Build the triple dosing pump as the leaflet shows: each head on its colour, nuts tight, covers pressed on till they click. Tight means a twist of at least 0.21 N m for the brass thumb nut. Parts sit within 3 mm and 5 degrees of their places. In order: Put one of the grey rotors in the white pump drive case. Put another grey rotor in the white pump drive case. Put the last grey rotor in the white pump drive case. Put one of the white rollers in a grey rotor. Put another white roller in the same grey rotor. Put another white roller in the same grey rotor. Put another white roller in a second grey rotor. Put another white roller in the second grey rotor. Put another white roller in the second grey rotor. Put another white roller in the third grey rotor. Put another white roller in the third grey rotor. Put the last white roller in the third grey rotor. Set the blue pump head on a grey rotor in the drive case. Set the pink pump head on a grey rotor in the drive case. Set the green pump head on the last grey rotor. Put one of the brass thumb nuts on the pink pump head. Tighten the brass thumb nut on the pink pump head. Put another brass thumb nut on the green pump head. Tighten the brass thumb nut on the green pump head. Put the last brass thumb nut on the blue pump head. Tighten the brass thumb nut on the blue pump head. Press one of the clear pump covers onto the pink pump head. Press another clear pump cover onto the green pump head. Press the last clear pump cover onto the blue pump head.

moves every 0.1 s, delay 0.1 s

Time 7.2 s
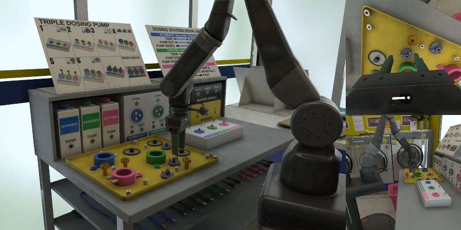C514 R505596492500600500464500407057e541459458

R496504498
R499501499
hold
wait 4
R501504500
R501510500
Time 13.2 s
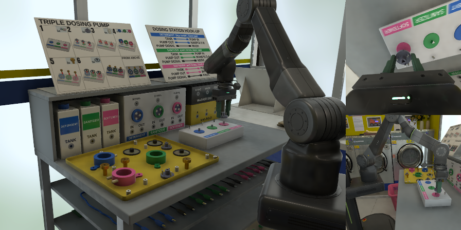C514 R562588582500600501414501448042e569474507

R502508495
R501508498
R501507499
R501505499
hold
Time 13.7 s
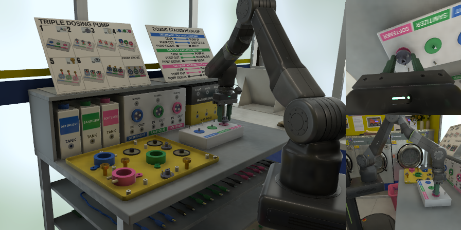C514 R562592581500600500415500448042e569475508

hold
R500499499
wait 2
R500502499
R500505499
R500505499
R501503498500500500514
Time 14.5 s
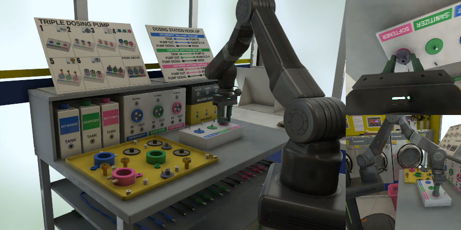C514 R562594581500600500415501448042e569476509

R501501498500500500510
hold
hold
hold
hold
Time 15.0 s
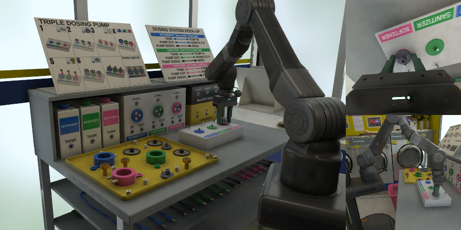C514 R562594581500600500415500448052e569476509

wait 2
R500489499
R499479498
R495470495
R488469489500500500505
R476478481
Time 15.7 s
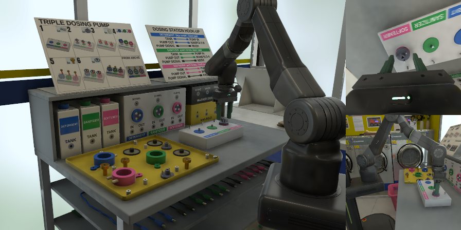C514 R562587580500600500414501448052e569473506

R466491473
R460501469500499500500
R458506467
R457507466
R457508466
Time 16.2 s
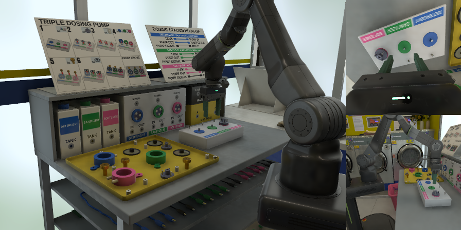C514 R541583565501600501415501447057e560467494

R457508466500499501500
R457508466
R457507466
R457507465
R457509466499499500500
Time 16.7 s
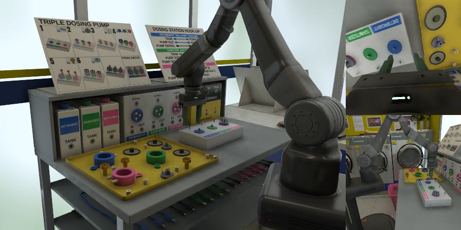C514 R520588549500600501415501447057e550467487

R459511467
R463514471
R470516475500499501500
R480514483
R489511490
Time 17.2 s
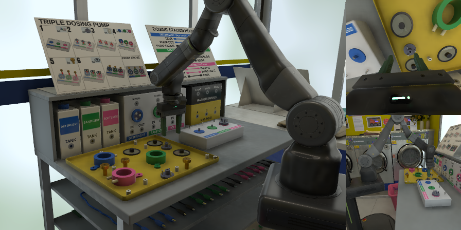C514 R500595534501600500416501446057e538470481

R495505496
hold
hold
hold
hold
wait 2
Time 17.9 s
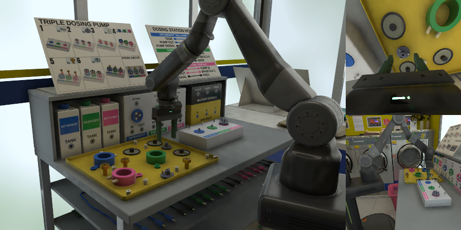C514 R496598531500600500416500445057e535472480

R501505499
R501511500
R501516500
R501517500
R501515499
R501510499
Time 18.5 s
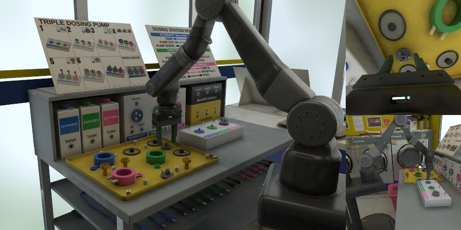C514 R497605531500600500416500445057e532476483

R500505499
hold
hold
R501499499500500500473
hold
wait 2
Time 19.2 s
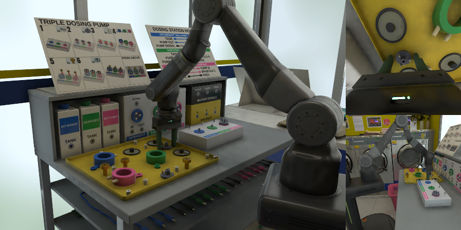C514 R497607531500600500416500445057e531477483

hold
hold
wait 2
R500490499
R501481500500499500500
R506470503501495500500
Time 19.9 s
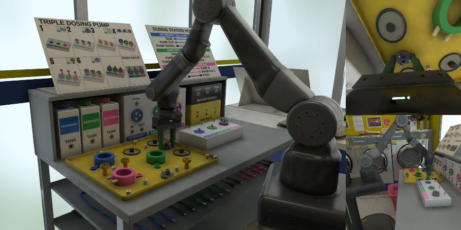C514 R496606531500600500416500445043e532476483

R512465508500492500500
R522469516500489500500
R532479525500487500500
R538487530500486500500
R540491532500487500500
